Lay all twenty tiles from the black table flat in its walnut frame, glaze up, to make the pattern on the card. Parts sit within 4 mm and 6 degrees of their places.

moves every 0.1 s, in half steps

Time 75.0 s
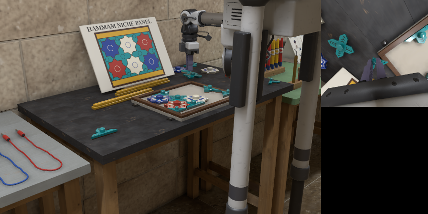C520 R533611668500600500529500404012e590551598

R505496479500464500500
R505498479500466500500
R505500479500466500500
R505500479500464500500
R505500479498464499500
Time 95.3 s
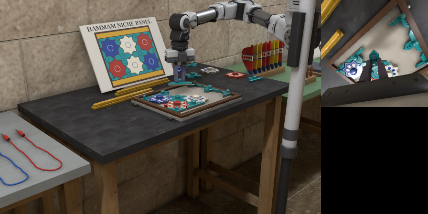C520 R519610622500600500597500526017e589546679

R493500489500508500500
R486500478500518500500
R480500466500528500500
R476500460500534500500
R475500455500536500500
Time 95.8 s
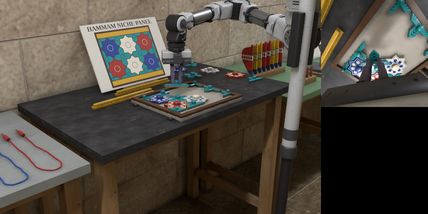C520 R515610615500600500600500507017e582545675

R475500455500536500500
R473500455500536500500
R473500455500536500500
R473500457500536500500
R473500457500538500500
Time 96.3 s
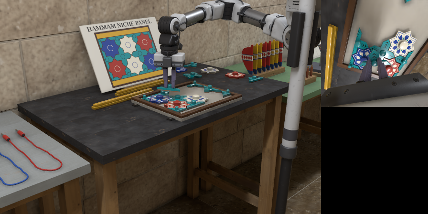C520 R508611603501600500596499472017e571543666

R473500455499538502500
R475500455499536502500
R476502460500532500500
R479502463500528500500
R485502471500524500500
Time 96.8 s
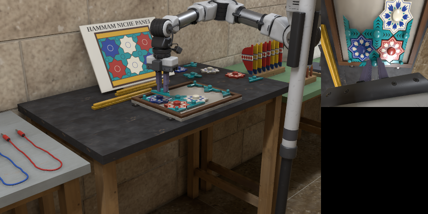C520 R501611592501600500582499443017e562542657

R489502482500516500500
R493512491500508500500
R497522497
R500518500
hold
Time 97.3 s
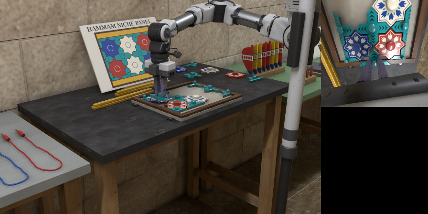C520 R500615589501600500577499437017e560544655

hold
hold
hold
R502510501
R502520501
R501526503
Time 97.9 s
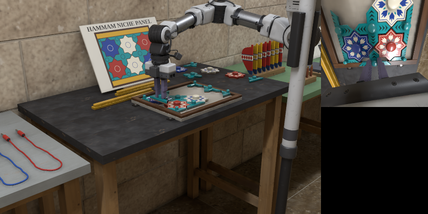C520 R500617589501600500577499437017e560545655

R500526500
R500522500500502500500
R500516500500502500511
hold
hold
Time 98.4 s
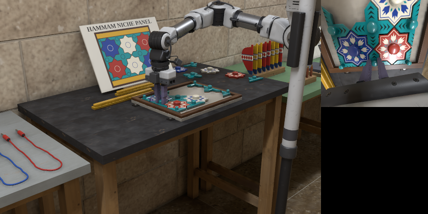C520 R500622590501600500577499436017e559547655

hold
hold
hold
R500496500
R503478503
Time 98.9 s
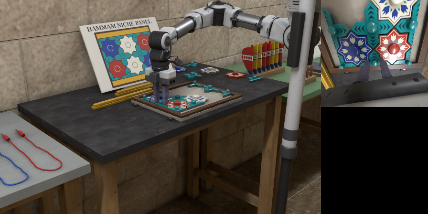C520 R500621590501600500577499436028e559547655

R511458512500498500500
R532460536500496500500
R554474563500492500516
R566486578500492500500
R567494580500492500500
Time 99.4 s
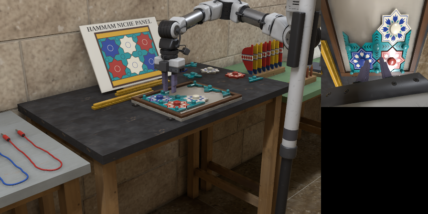C520 R510613602500600500580500440028e572542666

R567498580500492500500
R569500581501492498500
R569500581501490498500
R567498580501490498500
R567498580501492498500
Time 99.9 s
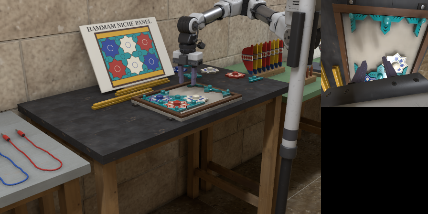C520 R529613624500600500585500447044e597540681

R568500579500492500500
R568502579500492500500
R568500579501492498500
R567500580501492498500
R569500581500492500500
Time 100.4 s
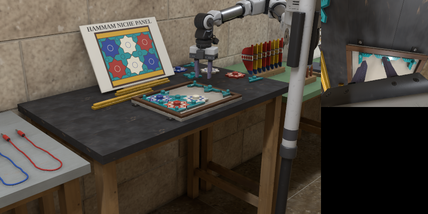C520 R547613646500600500589500454044e626541687

R570500579500492500500
R568500579501492498500
R567502580501492498500
R567502580500492500500
R567502580500492500500
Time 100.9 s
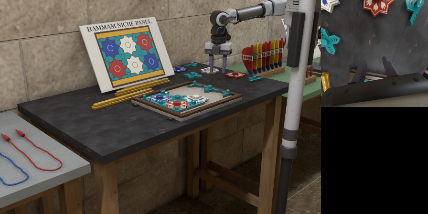C520 R566613667500600500592500461044e654543684

R567502580501490498500
R567504580501490498500
R567506580500492500500
R562510572500494500500
R554514563500494500500
